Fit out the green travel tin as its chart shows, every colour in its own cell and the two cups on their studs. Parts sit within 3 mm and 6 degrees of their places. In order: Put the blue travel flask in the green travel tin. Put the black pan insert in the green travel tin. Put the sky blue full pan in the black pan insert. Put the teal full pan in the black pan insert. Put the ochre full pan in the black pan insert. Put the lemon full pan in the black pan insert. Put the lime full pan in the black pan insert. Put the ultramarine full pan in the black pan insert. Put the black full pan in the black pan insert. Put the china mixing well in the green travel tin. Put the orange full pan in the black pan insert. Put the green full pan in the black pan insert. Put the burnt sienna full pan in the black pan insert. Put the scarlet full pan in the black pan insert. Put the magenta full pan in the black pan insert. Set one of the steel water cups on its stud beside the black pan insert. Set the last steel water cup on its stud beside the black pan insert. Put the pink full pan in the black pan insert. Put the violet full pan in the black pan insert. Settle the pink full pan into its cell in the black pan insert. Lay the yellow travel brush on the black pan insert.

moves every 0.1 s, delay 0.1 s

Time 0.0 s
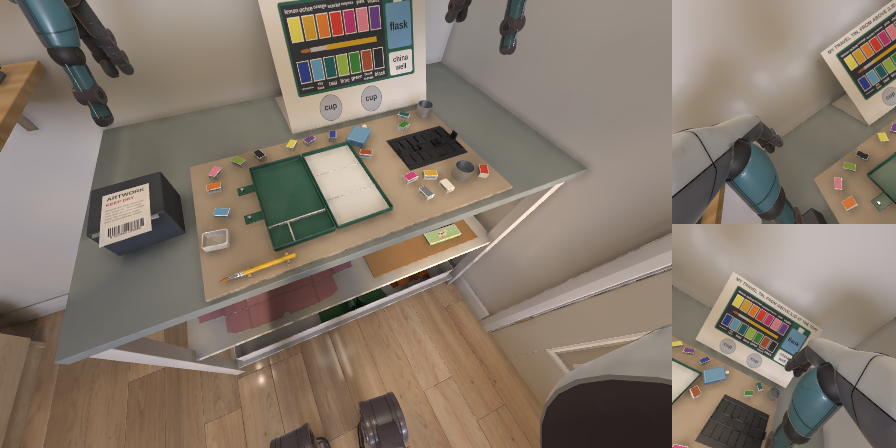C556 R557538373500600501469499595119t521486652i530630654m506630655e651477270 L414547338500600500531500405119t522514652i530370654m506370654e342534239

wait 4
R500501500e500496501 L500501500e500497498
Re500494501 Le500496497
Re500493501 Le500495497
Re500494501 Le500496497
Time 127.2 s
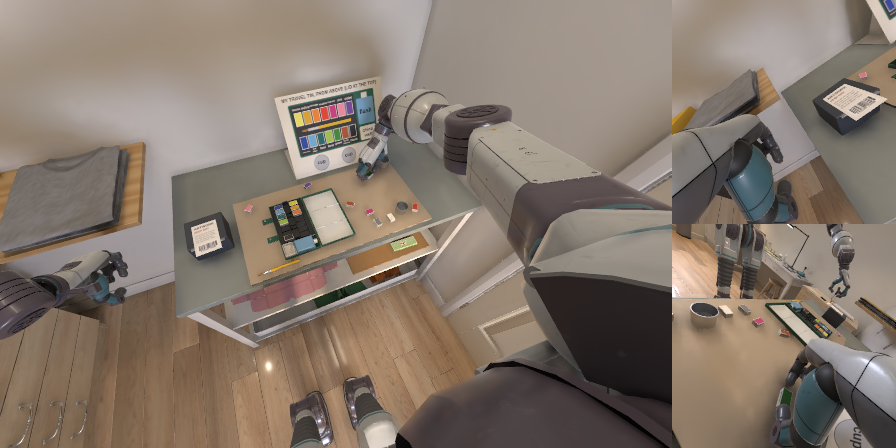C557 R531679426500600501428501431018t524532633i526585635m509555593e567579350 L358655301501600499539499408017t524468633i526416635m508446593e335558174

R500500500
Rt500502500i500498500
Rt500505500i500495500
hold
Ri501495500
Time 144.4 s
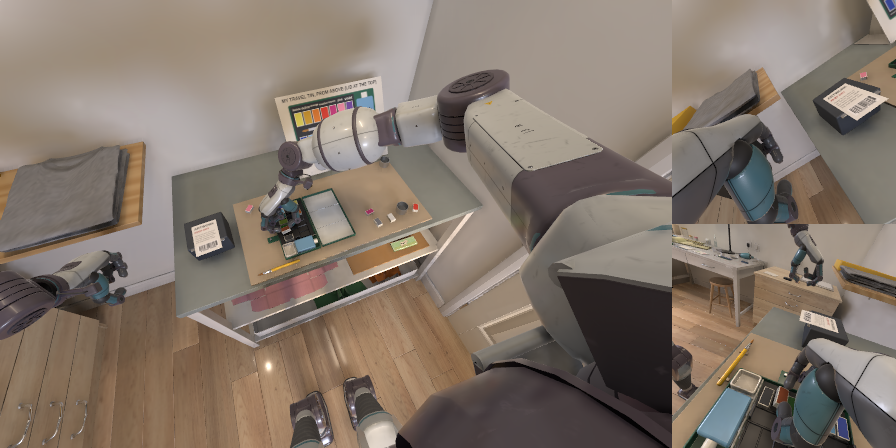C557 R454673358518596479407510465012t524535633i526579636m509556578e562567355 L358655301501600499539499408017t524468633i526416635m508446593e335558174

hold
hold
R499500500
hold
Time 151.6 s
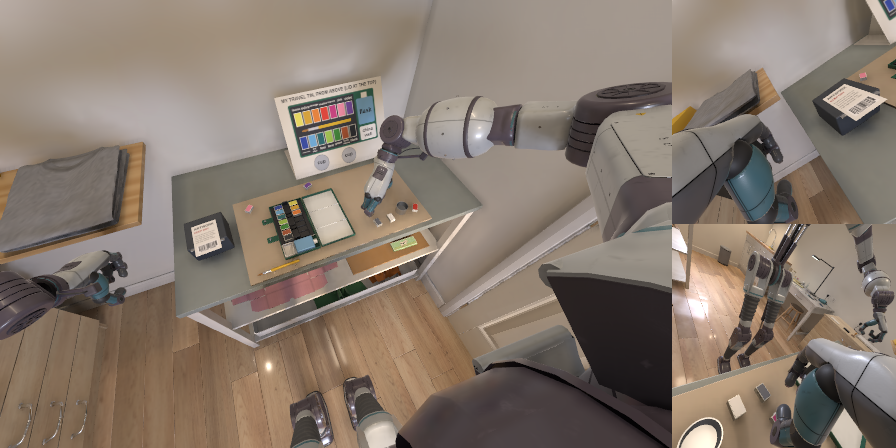C557 R530668376497600498445497417018t524531633i526585636m509555593e614562337 L358655301501600499539499408017t524468633i526416635m508446593e335558174

R562501515501485498500e511495494
R560505514501485498500e509497495
R554508514501486499500e505499496
R546515511500488499500e500503499
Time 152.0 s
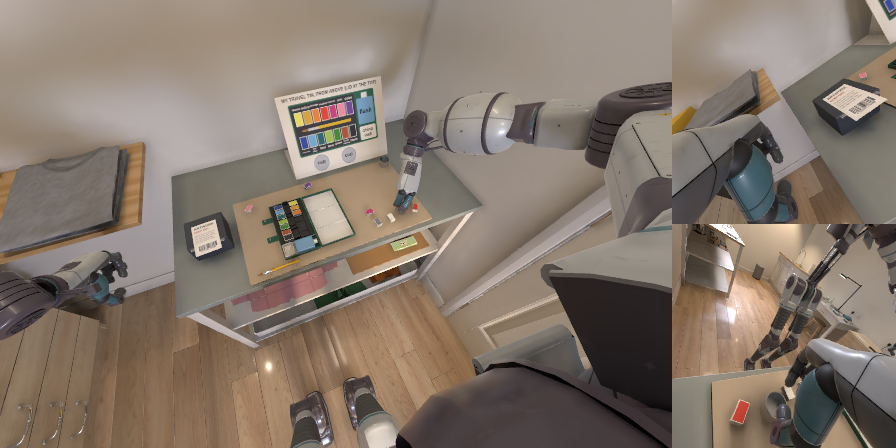C556 R558668382498600499466498406018t524531633i526585636m509555593e620560334 L358655301501600499539499408017t524468633i526416635m508446593e335558174

R529519506500493498500
R513518503500497498500
R503511502
hold
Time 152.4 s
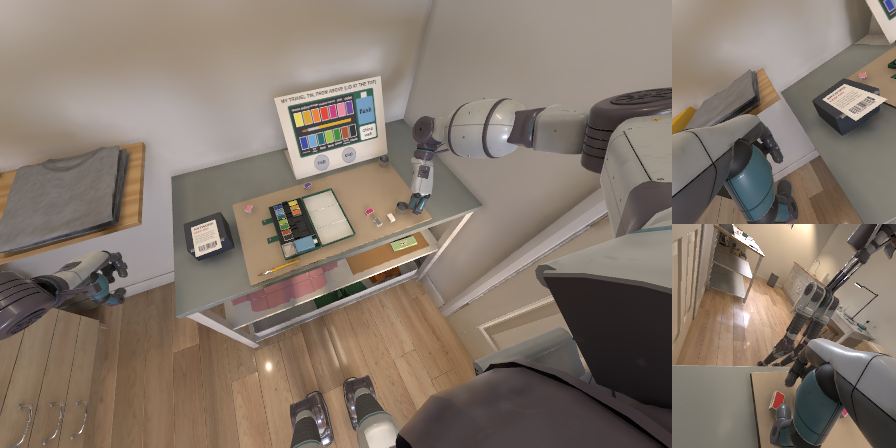C557 R569675384499600498474498403018t524531633i526585636m509555593e619562333 L358655301501600499539499408017t524468633i526416635m508446593e335558174

hold
hold
R501504500
R501508501
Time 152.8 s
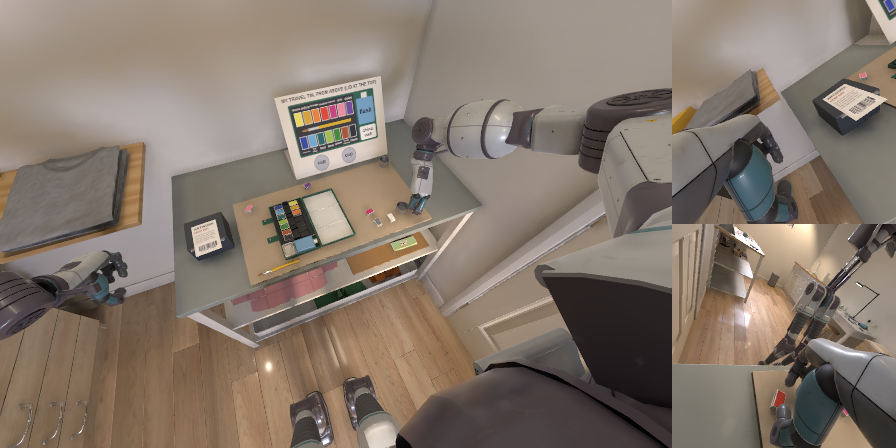C556 R569676385500600498474498403018t524531633i526585636m509555593e618563334 L358655301501600499539499408017t524468633i526416635m508446593e335558174

R501509501
R500507501
R500504500501499500500
hold
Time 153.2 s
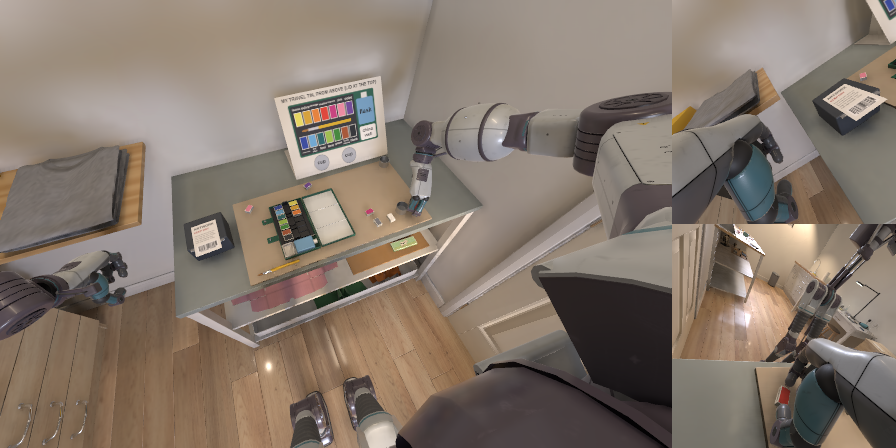C557 R569679385500600498474498403018t524531633i526585636m509555593e617565334 L358655301501600499539499408017t524468633i526416635m508446593e335558174

hold
hold
Rt500502500i500498499
Rt500505500i500494500
hold
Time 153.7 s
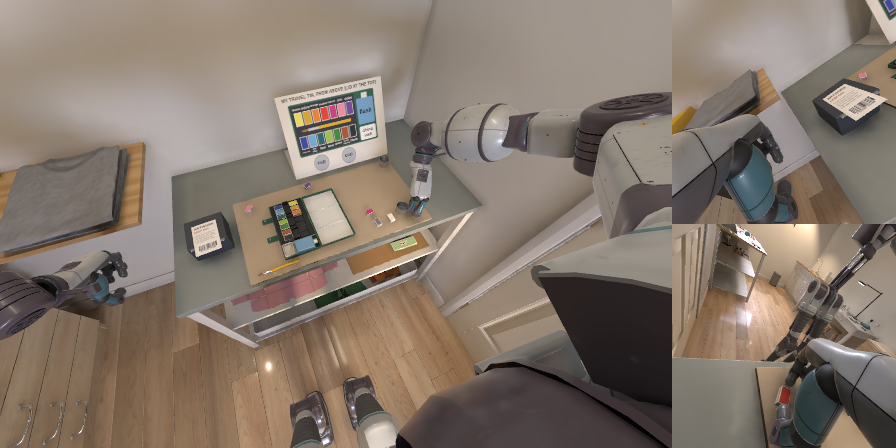C556 R569679385500600499475499403018t524532633i526584635m509555593e617565334 L358655301501600499539499408017t524468633i526416635m508446593e335558174

Ri501495500
Rt500498500i500499500
Rt500500499i500498498m500500499
Rt501502498i501496498m500499496
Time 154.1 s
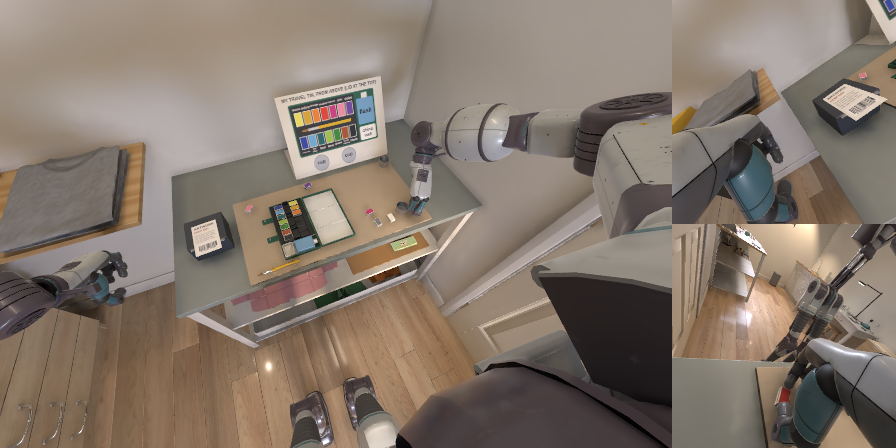C556 R569679385500600499475499403012t524535634i526580636m509555593e618565334 L358655301501600499539499408017t524468633i526416635m508446593e335558174

hold
R500499500t501503499i501496499m500500496
R500494500t500503499i501495498m500500496
R499488500500501500500t500504499i501494498m500500496
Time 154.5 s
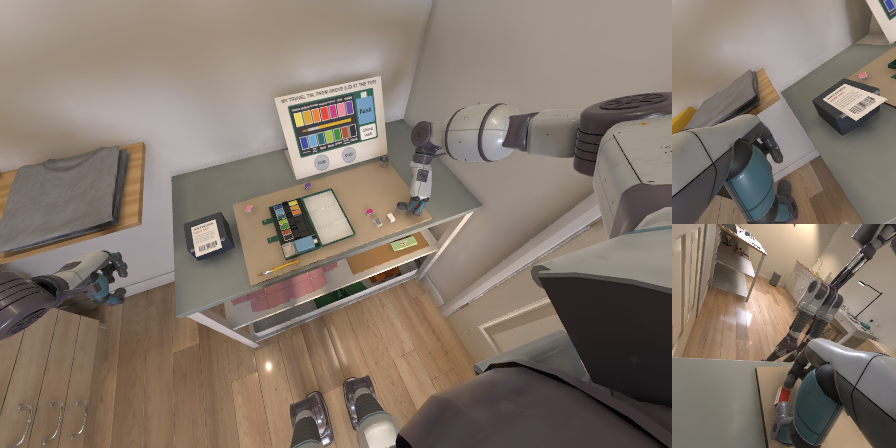C556 R569679385500600499475499403012t525535633i526579635m509554589e618565334 L358655301501600499539499408017t524468633i526416635m508446593e335558174

R493478499500502500500t500505498i501493498m500500496
R485472498500504501500e506486498
R468474496500508502500m500500496e503488500
R453481495501512503500e499494502
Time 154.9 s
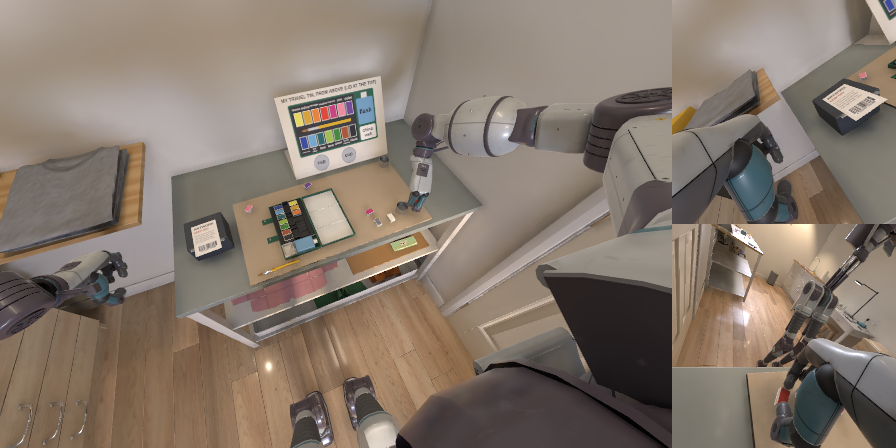C557 R567673385500600499473499404012t525535634i527579636m509554585e620561333 L358655301501600499539499408017t524468633i526416635m508446593e335558174

R442492492500515503500m500500496e495502504
R438495494501516504500e492503505
R436499493501516504500e489506506
R437500493501517505500m500502498e489507506
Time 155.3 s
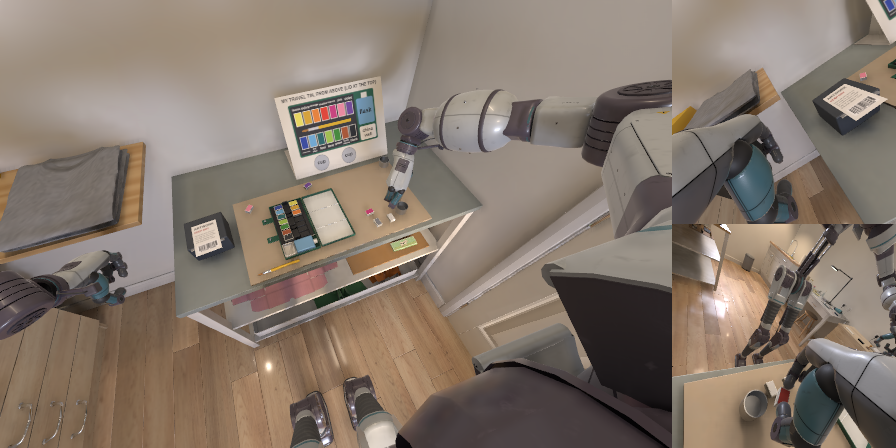C556 R544666382496600501454499411012t525535634i527579636m509554580e618560335 L358655301501600499539499408017t524468633i526416635m508446593e335558174

R437500492500517505500e488508507
R437500492500517505500e487508507
R436500493501516505500e486508507
R436500493501516506500e484509507
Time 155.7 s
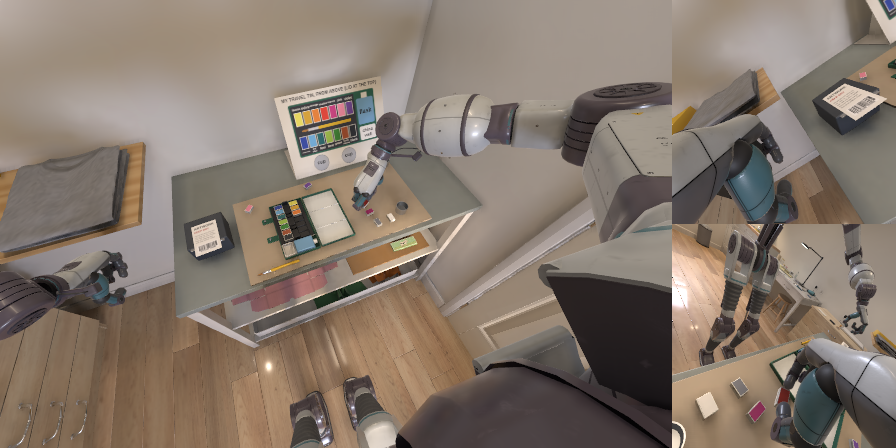C556 R517666379491600503434497425013t525535634i527579636m509556578e612563338 L358655301501600499539499408017t524468633i526416635m508446593e335558174

R437501492500517506500e482509508
R437500492500517506500e480508509
R436501493500516505500e477508510
R437503493500516506500e475509511
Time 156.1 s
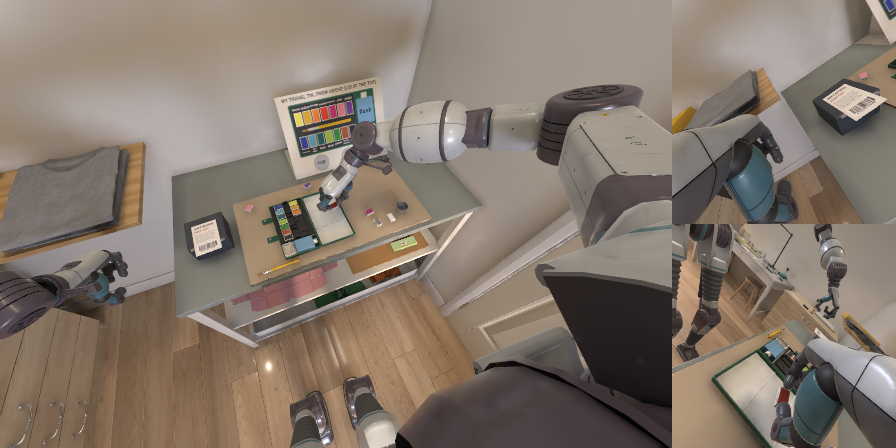C556 R494666377487599505420493440013t525535634i527579636m509556578e604566342 L358655301501600499539499408017t524468633i526416635m508446593e335559174

R442508494500515506500e474509510
R451513494500513505500
R468515496501509503500
R485516498501504502500
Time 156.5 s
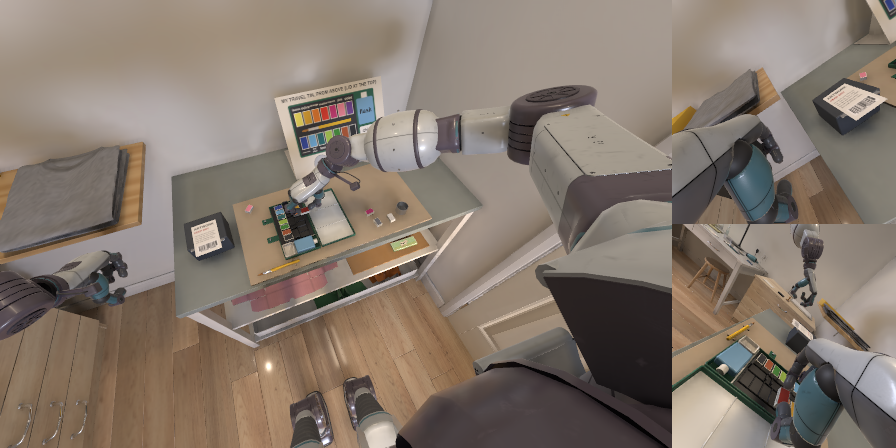C557 R467668374482598508409486461013t525535634i527579636m509556578e592569347 L358655301501600499539499408017t524468633i526416635m508446593e335558174

R496511500
hold
hold
hold
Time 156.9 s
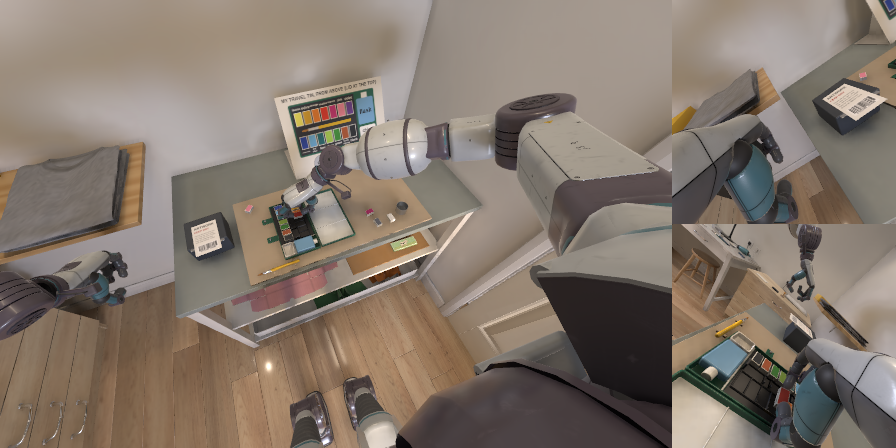C556 R463673373480598509408485464013t525535634i527579636m509556578e589572347 L358655301501600499539499408017t524468633i526416635m508446593e335558174

hold
R500504501496500499500
R500507502493500497500
R500509501
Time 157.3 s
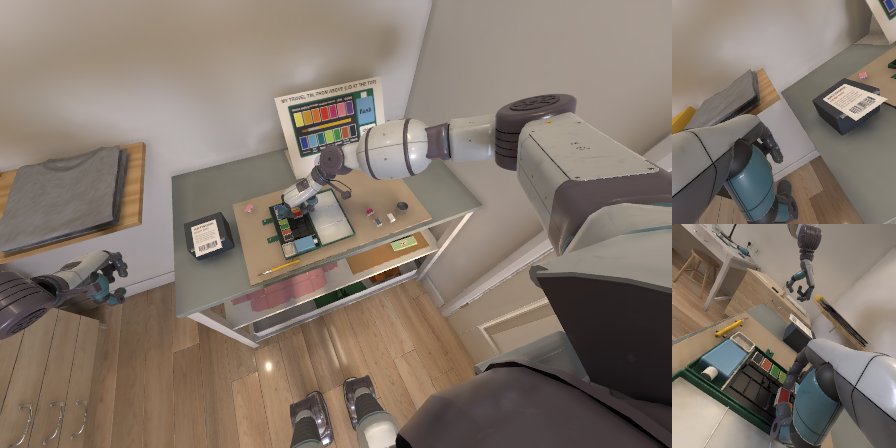C556 R463673373481598507408485464013t525535634i527579636m509556578e589573347 L358655301501600499539499408017t524468633i526416635m508446593e335558174

R500506501498500499500
R502504499
R502501498499500499500
R501502499497500494500
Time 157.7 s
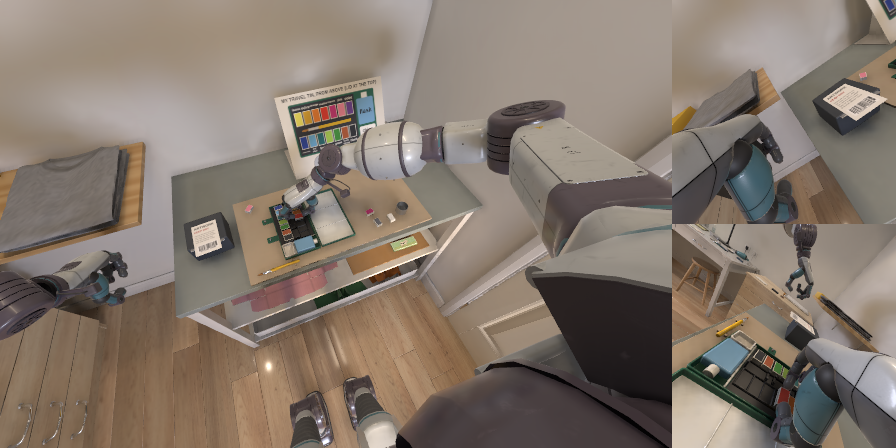C557 R463676373483598502408485465013t525535634i527579636m509556578e587575347 L358655301501600499539499408017t524468633i526416635m508446593e335558174

R498503502494500489500e475484513
R496504503494501487500
R496503503495501489500
R498502501497500493500
